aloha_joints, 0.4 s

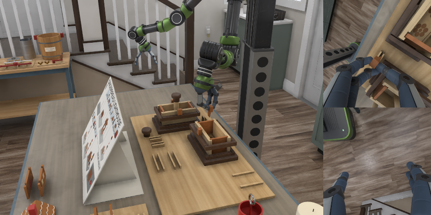R joints 18 38 39 -13 -115 -19, 569 -398 -15, 0 0 -100, 100 0 0, 126, tips 0 -75 146, 12 74 147, -12 74 147. L joints 66 14 102 10 -90 154, 277 651 118, -20 -11 -97, 76 61 -23, 0, tips 0 5 143, 12 -18 147, -12 1 142. Torso joints 813. Base. Camera 480 1823 699, -1 -90 -44, -100 2 -4
[1.145, 0.237, 1.778, 0.175, -1.573, 2.694, 0.00, 0.000, 0.005, 0.143, 0.012, -0.018, 0.147, -0.012, 0.001, 0.142, 0.309, 0.659, 0.689, -0.219, -2.013, -0.334, 1.00, 0.000, -0.075, 0.146, 0.012, 0.074, 0.147, -0.012, 0.074, 0.147, 0.813, 0.000, 0.000, 0.000]

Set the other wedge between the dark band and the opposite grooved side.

[1.249, 0.371, 1.717, 0.227, -1.527, 2.583, 0.00, 0.000, -0.017, 0.130, 0.012, 0.010, 0.134, -0.012, 0.014, 0.135, 0.309, 0.658, 0.690, -0.219, -2.014, -0.334, 1.00, 0.000, -0.075, 0.146, 0.012, 0.074, 0.147, -0.012, 0.074, 0.147, 0.813, 0.000, 0.000, 0.000]
